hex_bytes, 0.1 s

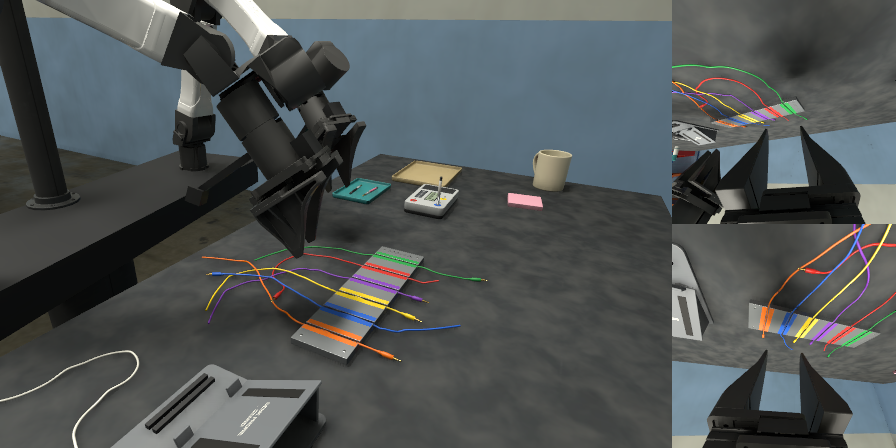R -39 246 503, 57 81 -16, 29 -2 96, 43. L 7 247 754, 47 71 -53, 75 0 67, 43. Camera 361, 1 40 92, 100 -2 0

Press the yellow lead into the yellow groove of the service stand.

8E577173F7AC79A7906D38007FF8008008008006EB
